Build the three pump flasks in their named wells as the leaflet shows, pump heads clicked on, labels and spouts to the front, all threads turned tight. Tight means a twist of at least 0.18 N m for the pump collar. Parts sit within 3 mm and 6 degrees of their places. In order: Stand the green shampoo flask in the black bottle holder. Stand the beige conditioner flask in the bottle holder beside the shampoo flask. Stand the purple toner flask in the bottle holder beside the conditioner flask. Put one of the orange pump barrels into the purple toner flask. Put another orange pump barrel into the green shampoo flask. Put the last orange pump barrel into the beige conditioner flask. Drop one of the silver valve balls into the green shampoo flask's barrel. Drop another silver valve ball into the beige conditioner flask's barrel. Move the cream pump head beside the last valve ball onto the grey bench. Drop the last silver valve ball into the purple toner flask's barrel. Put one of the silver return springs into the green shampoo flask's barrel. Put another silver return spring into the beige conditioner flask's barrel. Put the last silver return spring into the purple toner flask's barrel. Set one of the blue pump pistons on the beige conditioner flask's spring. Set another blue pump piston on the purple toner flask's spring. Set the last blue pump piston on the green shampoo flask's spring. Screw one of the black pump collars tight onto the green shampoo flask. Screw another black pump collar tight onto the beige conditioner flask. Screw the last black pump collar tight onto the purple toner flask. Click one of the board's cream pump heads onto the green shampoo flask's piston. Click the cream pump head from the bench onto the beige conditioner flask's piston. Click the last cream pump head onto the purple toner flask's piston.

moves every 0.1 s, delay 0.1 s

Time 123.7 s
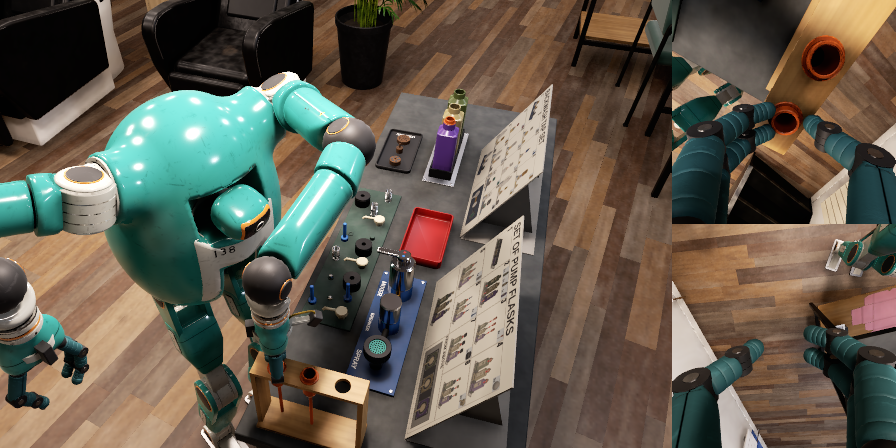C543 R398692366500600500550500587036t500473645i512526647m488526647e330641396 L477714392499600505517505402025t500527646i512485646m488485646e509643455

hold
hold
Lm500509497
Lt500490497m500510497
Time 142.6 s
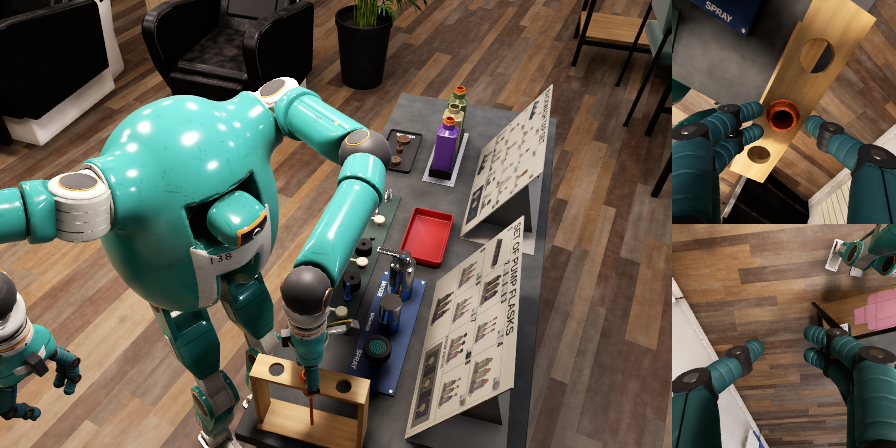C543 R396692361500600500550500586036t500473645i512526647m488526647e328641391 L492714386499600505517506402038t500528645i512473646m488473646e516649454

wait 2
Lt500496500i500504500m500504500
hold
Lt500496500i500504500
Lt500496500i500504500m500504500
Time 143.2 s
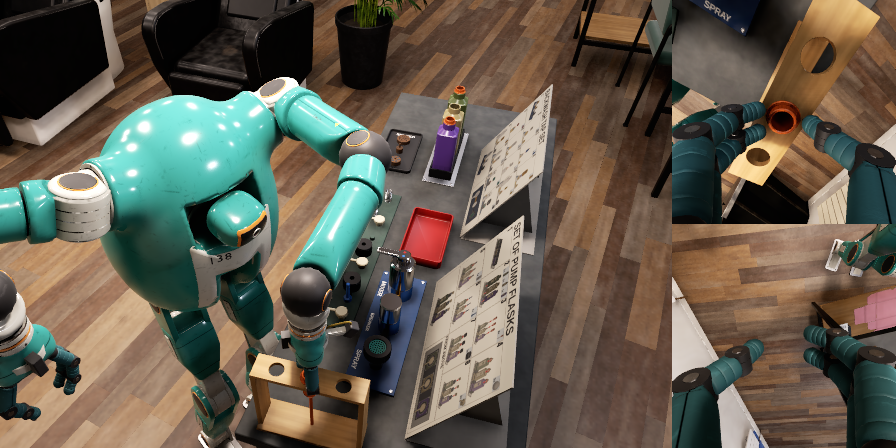C543 R396692361500600500550500586036t500473645i512526647m488526647e328641391 L492714386499600505517506402031t500525645i512476646m488477646e516649454

Lt500501500i500504500m500504500
Lt500501500i500504500
Li500504500m500504500
Li500504500m500504500
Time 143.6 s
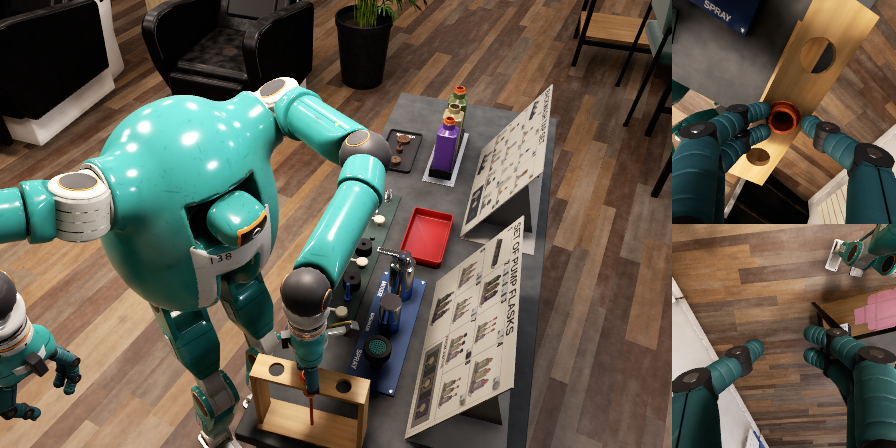C543 R396692361500600500550500586036t500473645i512526647m488526647e328641391 L492714386499600505517506402027t500525645i512481646m488481646e516649454

Li500504500
Li500501500m500504500
Li500499500m500504500
Lt500499500i500501500m500499500
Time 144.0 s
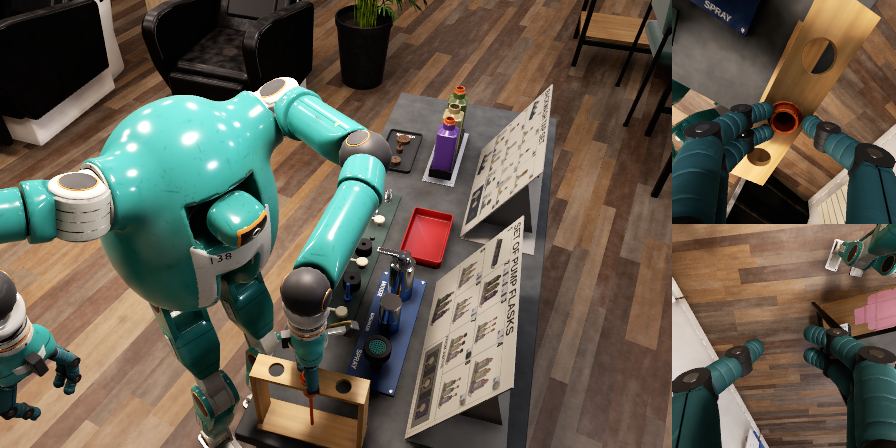C543 R396692361500600500550500586036t500473645i512526647m488526647e328641391 L492714386499600505517506402025t500526645i512482647m488484647e516649454

Lt500495499i500504499m500502499
Lt500491498i500507498m500505498
Lt500488496i500510497m500509497
Li500509497
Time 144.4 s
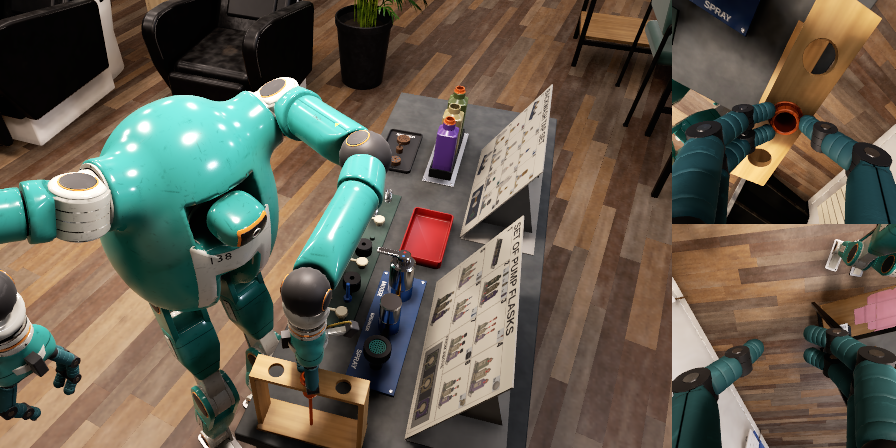C543 R396692361500600500550500586036t500473645i512526647m488526647e328641391 L492714386499600505517506402019t500521645i512484646m488485646e516649454

Lt500489496i500511496m500509497
Lt500494499i500507498m500506499
hold
Li500507498
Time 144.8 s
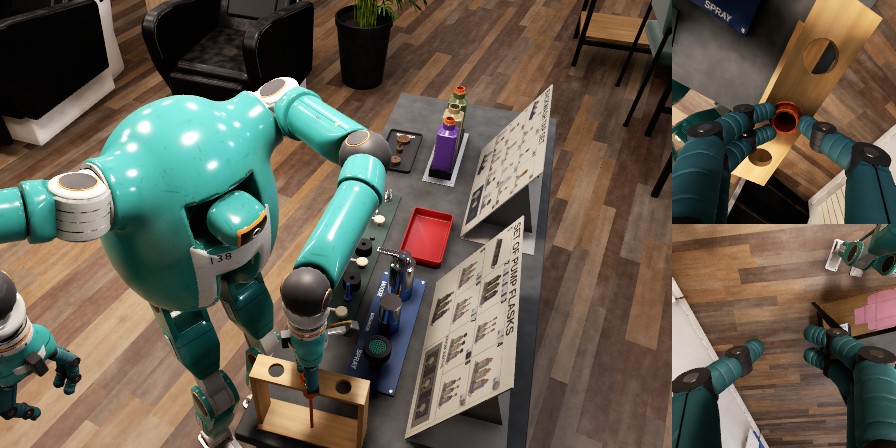C543 R396692361500600500550500586036t500473645i512526647m488526647e328641391 L492714386499600506517506402019t500521645i512485646m488486646e516649454

Lt500493498
L500495500
L500484500
L500470499
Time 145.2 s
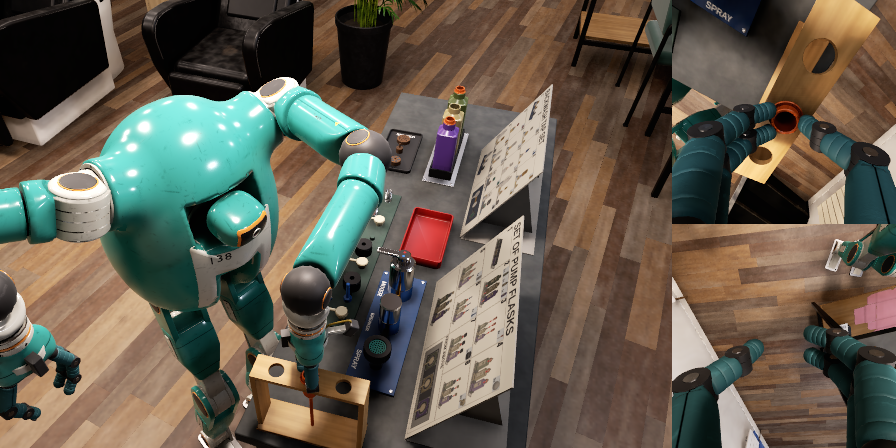C543 R396692361500600500550500586036t500473645i512526647m488526647e328641391 L492712386499600506517506402019t500521645i512485646m488486646e516648454

L500458499
L500451500
L501447499
L500447499
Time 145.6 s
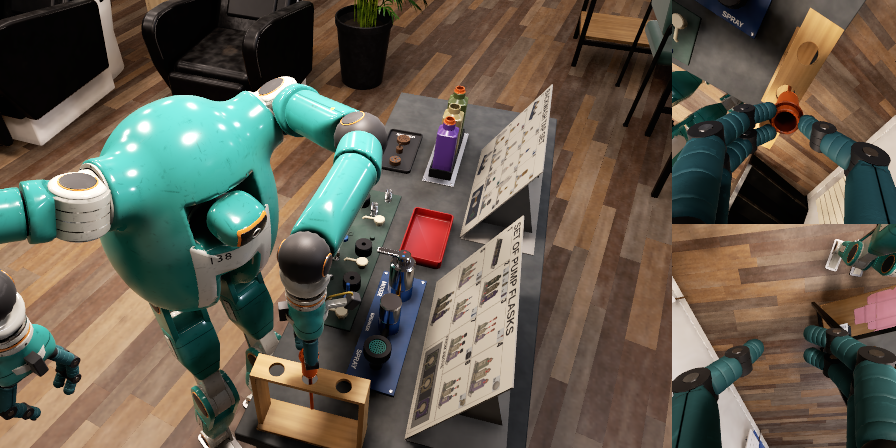C543 R396692361500600500550500586036t500473645i512526647m488526647e328641391 L492693386499600505517505402018t500521645i512485646m488486646e514640455

L500447500500501500500
L501448501500503500500
L502450503500504500500
L503460505501503499500
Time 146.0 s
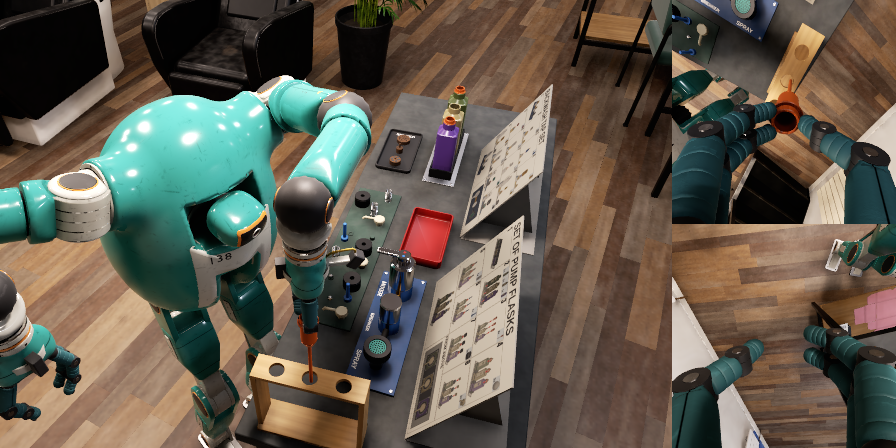C543 R396692361500600500550500586036t500473645i512526647m488526647e328641391 L493667387499600505513505401018t500521645i512485646m488486646e505628455

L505472507501502499500m500506497
L510484513500503500500t500492497i500507497
L518494521500503500500t500490497i500509497m500507497
L526500528500503500500t500492498i500507498m500506498
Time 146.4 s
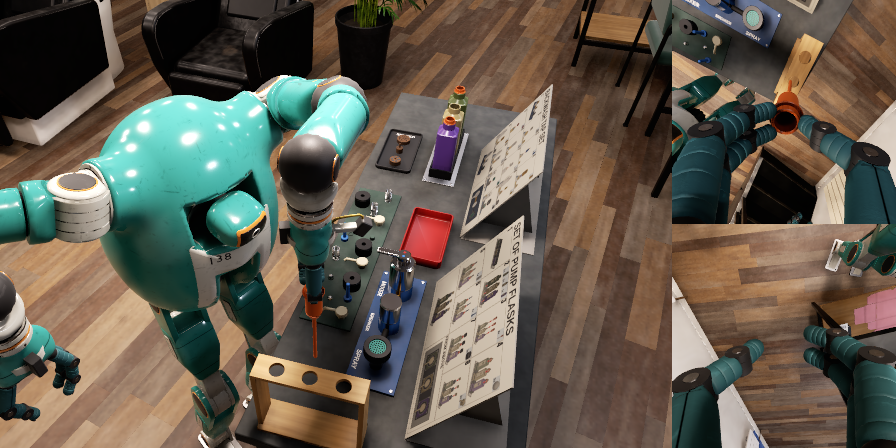C543 R396692361500600500550500586036t500473645i512526647m488526647e328641391 L497659393500600506509506401018t500521645i512485646m488486646e508624460

L532502534500504500500
L536502538500504500500t500491497i500508498m500507498e540492540
L537501539500504501500t500490496i500509497m500508497e534490542
L537501539501505501500t500489496i500510496m500509497e530495541
